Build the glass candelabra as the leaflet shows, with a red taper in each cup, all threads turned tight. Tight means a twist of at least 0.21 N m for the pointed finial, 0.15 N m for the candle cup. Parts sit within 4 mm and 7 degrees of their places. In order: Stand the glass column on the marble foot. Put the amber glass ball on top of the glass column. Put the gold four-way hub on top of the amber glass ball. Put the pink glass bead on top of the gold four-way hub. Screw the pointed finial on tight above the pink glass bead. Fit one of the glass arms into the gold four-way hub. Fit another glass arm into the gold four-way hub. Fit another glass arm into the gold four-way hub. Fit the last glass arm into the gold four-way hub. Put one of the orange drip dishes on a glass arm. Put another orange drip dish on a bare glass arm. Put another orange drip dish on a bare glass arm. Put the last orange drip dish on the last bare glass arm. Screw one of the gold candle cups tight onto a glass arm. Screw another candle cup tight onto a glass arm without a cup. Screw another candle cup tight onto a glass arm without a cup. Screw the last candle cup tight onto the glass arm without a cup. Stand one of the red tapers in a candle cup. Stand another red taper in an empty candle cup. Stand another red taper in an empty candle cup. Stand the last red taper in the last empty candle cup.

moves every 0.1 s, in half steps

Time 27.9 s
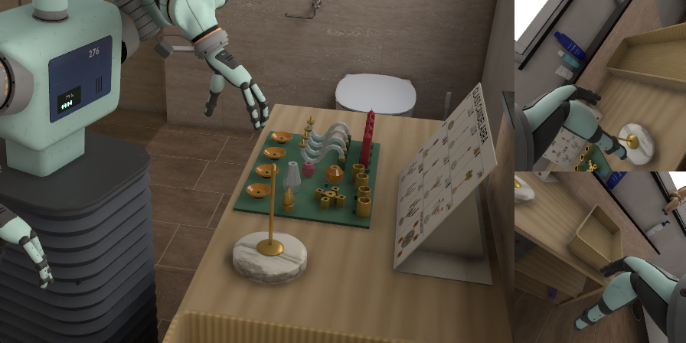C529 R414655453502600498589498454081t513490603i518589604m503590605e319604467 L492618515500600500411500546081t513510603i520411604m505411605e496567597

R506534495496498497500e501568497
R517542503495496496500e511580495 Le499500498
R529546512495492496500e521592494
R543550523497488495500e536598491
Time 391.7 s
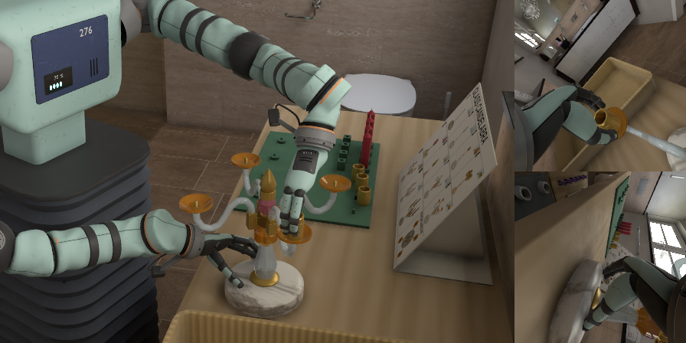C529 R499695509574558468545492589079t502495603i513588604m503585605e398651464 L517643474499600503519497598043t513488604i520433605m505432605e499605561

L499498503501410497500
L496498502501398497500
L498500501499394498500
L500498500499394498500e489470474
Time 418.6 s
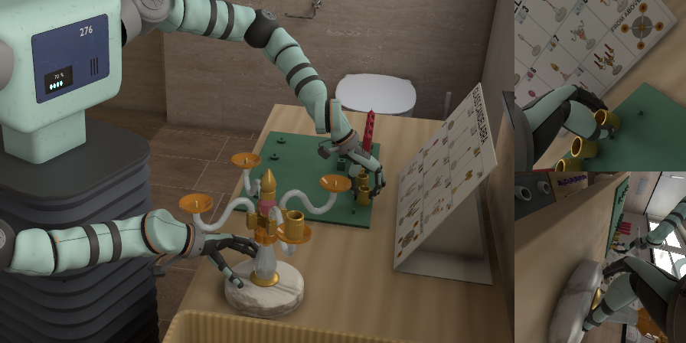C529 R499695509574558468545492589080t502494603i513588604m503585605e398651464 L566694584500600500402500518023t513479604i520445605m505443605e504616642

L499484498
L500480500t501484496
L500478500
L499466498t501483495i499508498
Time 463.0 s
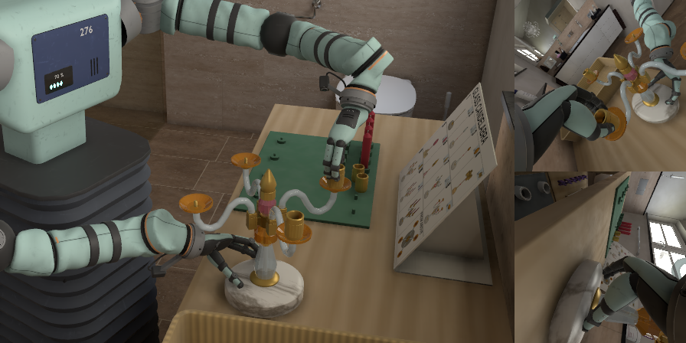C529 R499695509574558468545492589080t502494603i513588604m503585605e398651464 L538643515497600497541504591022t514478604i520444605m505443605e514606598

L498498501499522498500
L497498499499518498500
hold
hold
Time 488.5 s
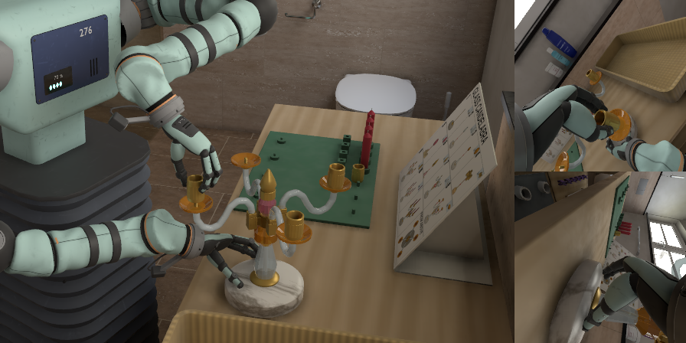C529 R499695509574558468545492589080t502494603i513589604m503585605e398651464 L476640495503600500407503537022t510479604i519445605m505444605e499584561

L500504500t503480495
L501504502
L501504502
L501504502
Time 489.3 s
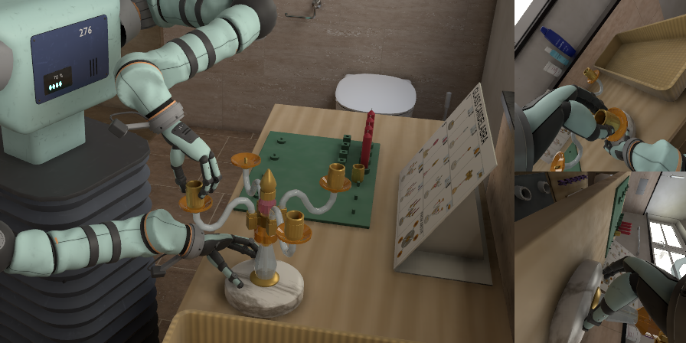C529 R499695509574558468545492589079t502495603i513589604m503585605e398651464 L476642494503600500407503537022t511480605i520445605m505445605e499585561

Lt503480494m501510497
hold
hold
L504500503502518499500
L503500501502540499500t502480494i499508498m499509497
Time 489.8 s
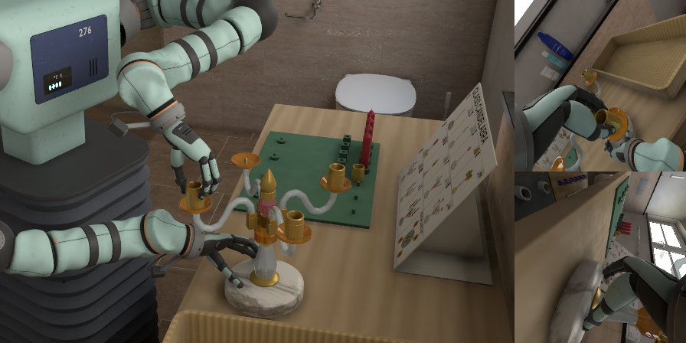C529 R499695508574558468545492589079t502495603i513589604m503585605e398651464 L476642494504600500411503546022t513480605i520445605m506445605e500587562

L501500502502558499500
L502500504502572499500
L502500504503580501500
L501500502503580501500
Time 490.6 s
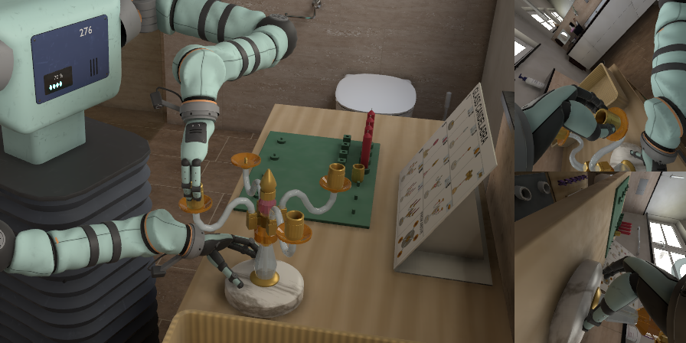C529 R499695509574558468545492589080t502494603i513589604m503585605e398651464 L476642495504600500506499600022t514479605i520444605m506444606e511603582

L503500501503580501500
L502500499503580501500
L502500499503580501500
L503500501503580501500t499482495
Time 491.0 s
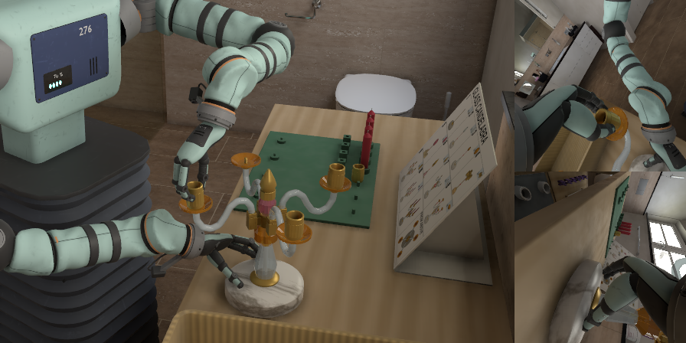C529 R499695509574558468545492589080t502494603i513589604m503585605e398651464 L476642494504600500561497579022t514479605i520444605m506444606e510606581

L501500502503580501500
L501500502503580501500
L501500502503580501500
L501500502503578501500
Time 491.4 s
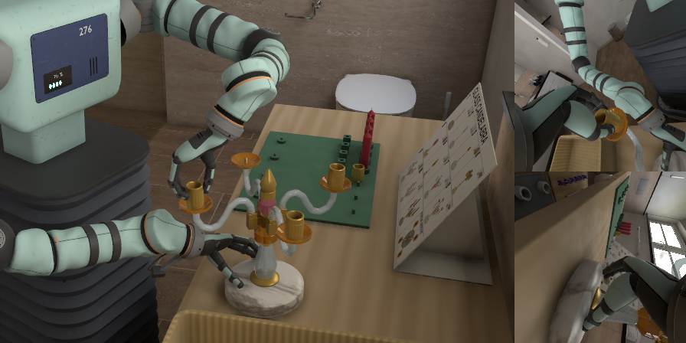C529 R499695509574558468545492589080t502494603i513589604m503585605e398651464 L476642495503600500595497530022t513479605i520444605m506444606e505607572

L501500502503564501500
L503500501502548499500t500487497i499507498m500507498
L501500502501528497500t500495499i500502499m500503499
L501500502t500501500i500499500m500499500
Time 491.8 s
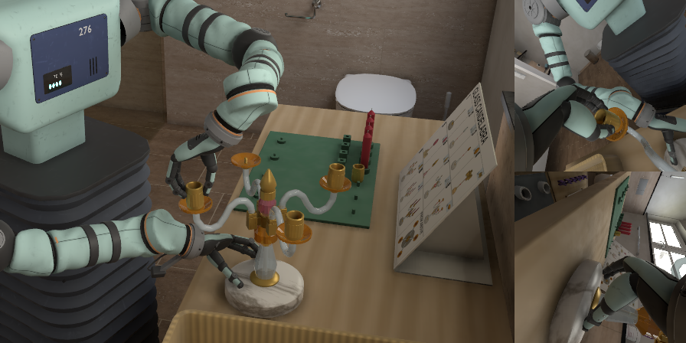C529 R499695509574558468545492589079t502495603i513589604m503585605e398651464 L476642495503600499600497500024t513480605i521444605m506443606e501605564

Lt500501500i500498500m500499500
Lt500502500i500498500m500498500
Lt500502500i500498500m500498500
Lt500505499i500495500m500494499
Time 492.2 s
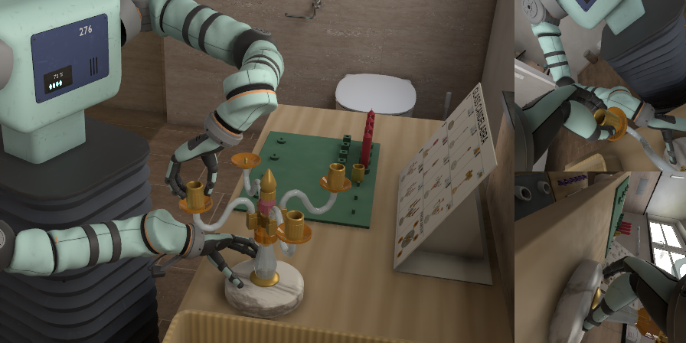C529 R499695509574558468545492589080t502494603i513589604m503585605e398651464 L476643495504600500600496500029t513482605i521441605m506441606e500605564

Lt500508499i500491500m500490499
Lt500506500m500493499
Lm500496500
hold
hold
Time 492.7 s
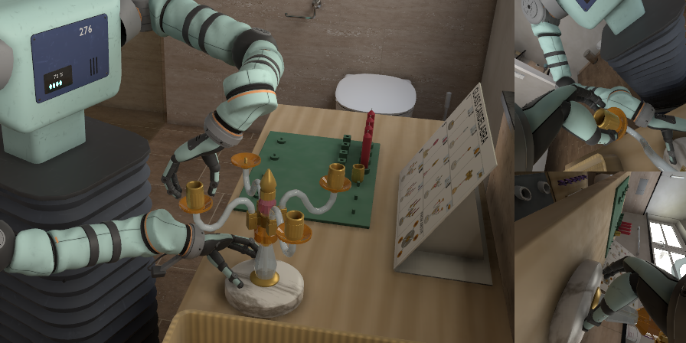C529 R499695509574558468545492589080t502494603i513589604m503585605e398651464 L476643495504600500600496501044t512489604i521433605m506432605e501605564

L501496502501488502500
L501494502501468502500
L501496502498436501500
L501498502498410501500
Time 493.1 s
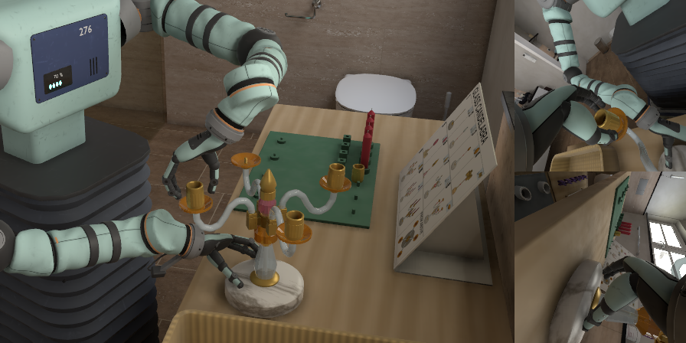C529 R499695509574558468545492589080t502494603i513589604m503585605e398651464 L476642495504600501596496527044t512489604i521433605m506432605e504606569

L501498502498398501500e534512570
L501498502496394500500
L500498500496394500500
L497498499496396500500e514474527
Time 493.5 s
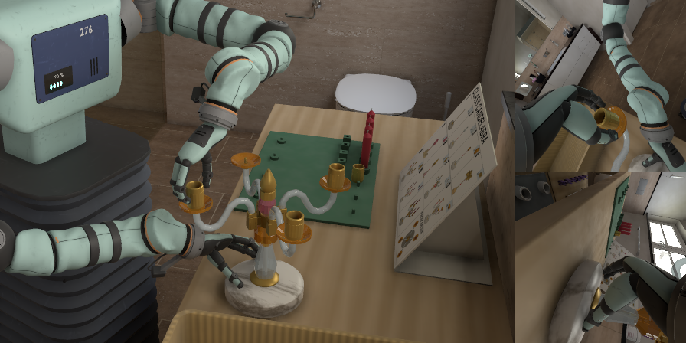C529 R499695509574558468545492589080t502494603i513589604m503585605e398651464 L476642495503600502548497587044t512489605i521432605m506432605e510604582

L497498499496394500500
L500498500496394500500
L500498500496394497500
L499498498496394497500t500496500i499503500m500503500
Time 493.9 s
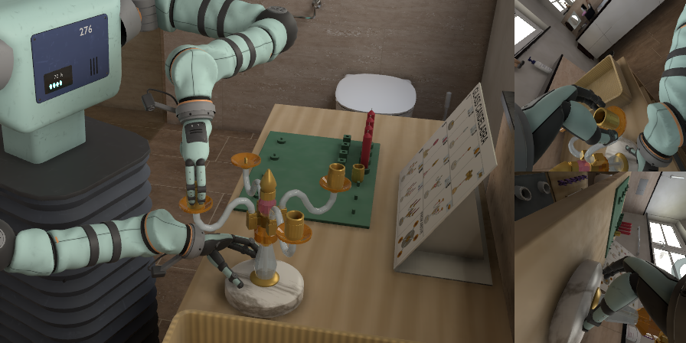C529 R499695509574558468545492589080t502494603i513589604m503585605e398651464 L476642495502600501471499596044t512489605i521432605m506432605e510597579

L501498497496394497500t500494500i499505500m500505500
L502496499498398496500t500494500m500505500
L502496499498414496500t500495500i500505500m500505500
L502496499498436496500t500496500i500504500m500505500
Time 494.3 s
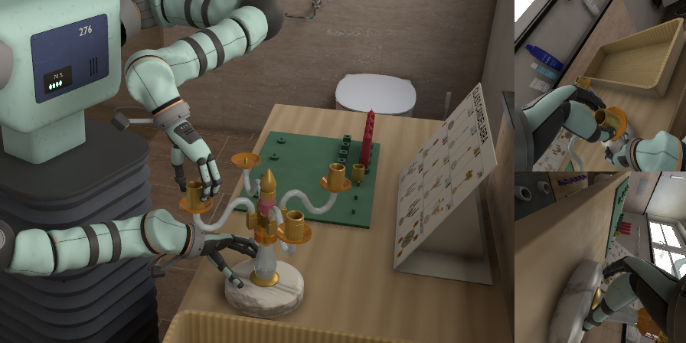C529 R499695509574558468545492589080t502494603i513589604m503585605e398651464 L476642494502600500414502551033t513483605i520438605m506438605e502586564

L501496502501466497500t500496500i500504500m500505500
L501498502502490499500t500496500i500504500m500505500
Lt500496500i500504500m500505500
L502498504t500501500i500504500m499500500
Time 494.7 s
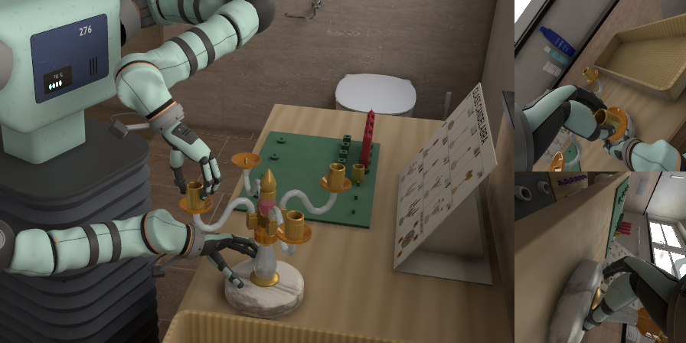C529 R499695509574558468545492589080t502494603i513589604m503585605e398651464 L476642494503600500407502537026t513481605i520442605m506442606e498583560

Lt500496499i500501500m499502499
L501498502500504500500t501489497i500503499m500505498
L500498500500520500500t502482495i499505498m500508497
L500498500500538500500t501486497i499505499m500506498
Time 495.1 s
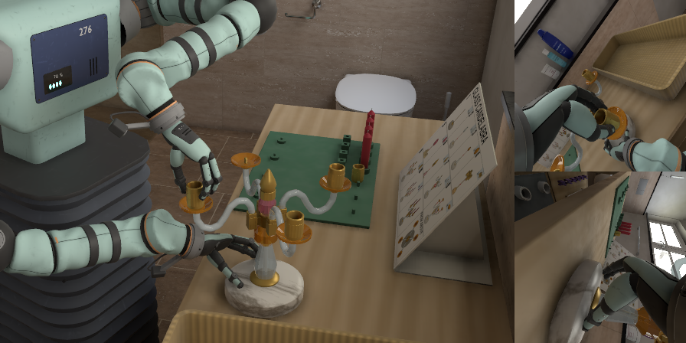C529 R499695509574558468545492589080t502495603i513589604m503585605e398651464 L476642494503600500410502543024t513479604i520443605m505443605e500584561

L499498503503558501500i499506499m500507498
L499498503503572501500
L501498502501578502500t500487496i499507498
L501498502501578502500t500486496m500508497
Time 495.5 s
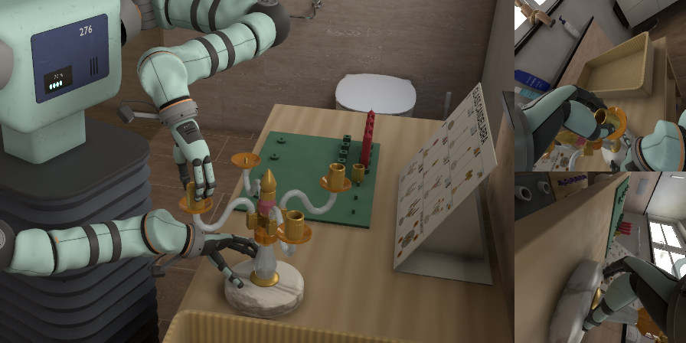C529 R499695509574558468545492589080t502494603i513589604m503585605e398651464 L476642494502600501442501582023t513479604i520443605m505443605e507594572

L499498503502578499500t500484495i499508498m500509497
L498498501502580499500t500483495e516538544
L498498501501580502500
L501498502502578504500
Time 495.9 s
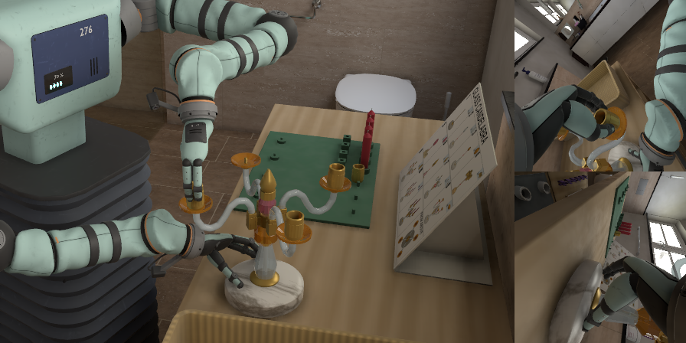C529 R499695509574558468545492589080t502494603i513589604m503585605e398651464 L476642495503600501499499600023t513478604i520443605m506443605e511601582

L501498502503578501500
L500498500502580499500
L500498500502580499500e490522480
L500498500503580501500
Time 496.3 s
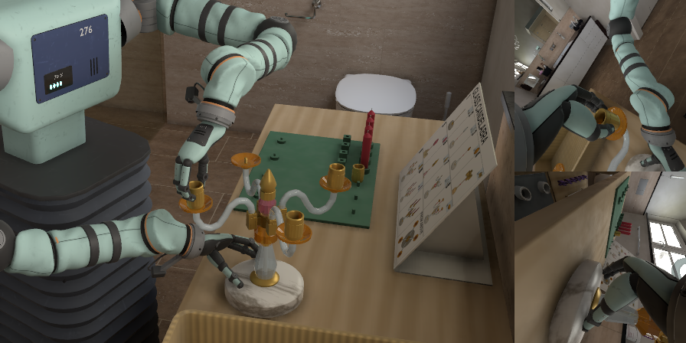C529 R499695509574558468545492589080t502494603i513589604m503585605e398651464 L476642495503600501555498583023t513478604i520443605m506443605e510605582

L500498500503580501500
L498498501503580501500
L499498503502580499500
L501498502502576499500
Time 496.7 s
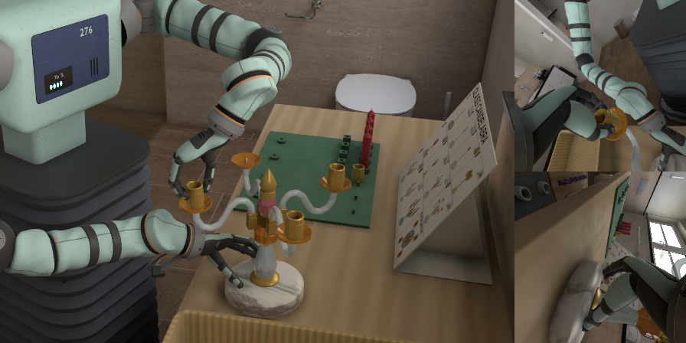C529 R499695509574558468545492589080t502494603i513589604m503585605e398651464 L476642495502600500593498536023t513478604i520443605m506443605e506606572

L500498500502564499500
L498498501502548499500t501487497i499506499m499507498
L499496503502528499500t500496499i500502499m500502499
Lt499500500i500499500m500499500
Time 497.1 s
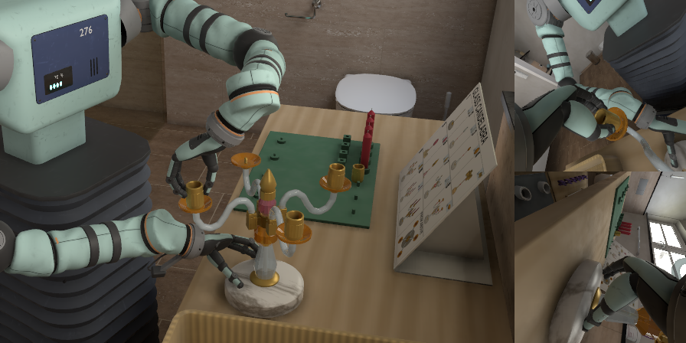C529 R499695509574558468545492589080t502494603i513589604m503585605e398651464 L476642495501600500600499500023t514479605i520443605m505443605e501604564

Lt499501500i500498500m501498500
L500498500501500497500t499501500i500498500m500498500
Lt500501500i500497500m500497500
Lt500505500i500494500m500494500
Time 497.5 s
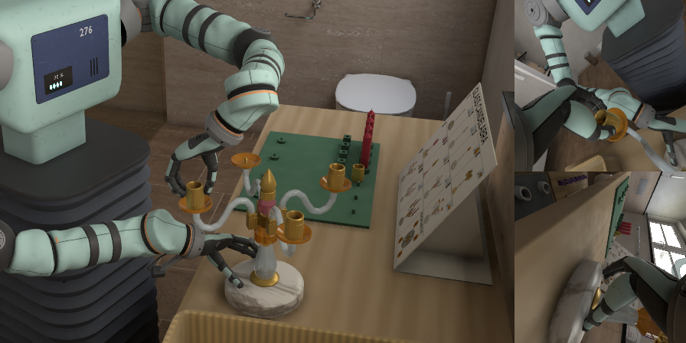C529 R499695509574558468545492589080t502494603i513589604m503585605e398651464 L476642495502600501600498500028t513482605i520440605m505441605e500604563

Lt500509499i500493500m500492500
Lt500507500i500494500
Lt500504500
hold
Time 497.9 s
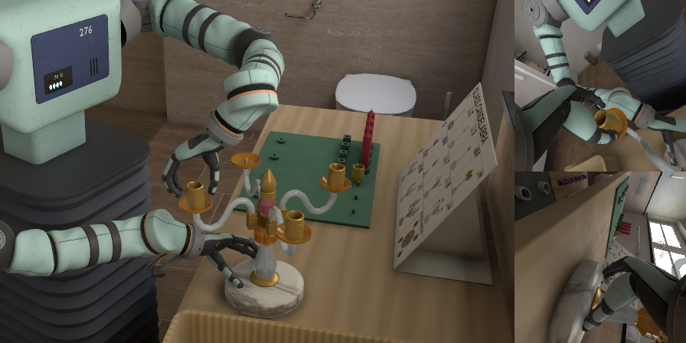C529 R499695509574558468545492589080t502494603i513589604m503585605e398651464 L476642495503600501600497500044t513489605i520433605m506433606e500604563

hold
hold
L501500502500486500500
L501500502500468500500
L501500502497438499500
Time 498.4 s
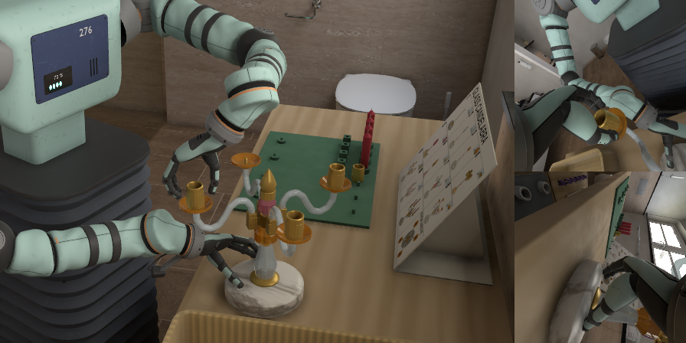C529 R499695509574558468545492589080t502494603i513589604m503585605e398651464 L476642495503600501598497518044t513489605i520433605m506433606e502605566

L501498502497408499500
L501496502496396500500
L501498502496394500500
L500498500496396500500e522480547
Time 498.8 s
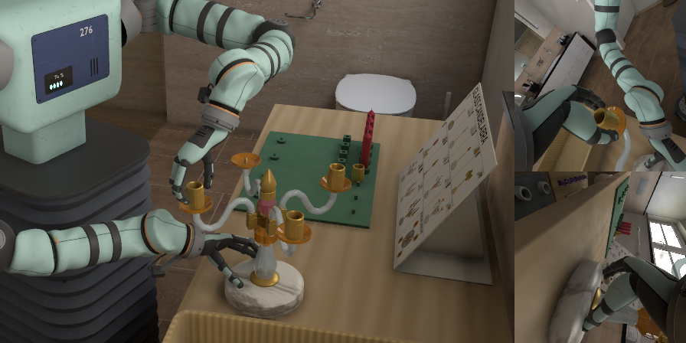C529 R499695509574558468545492589080t502494603i513589604m503585605e398651464 L476643495504600502557496582044t513489605i520433605m506433606e510605580

L499498498496396500500
L499498498496394500500
L498498501496394500500e495472482
L500496500495394498500
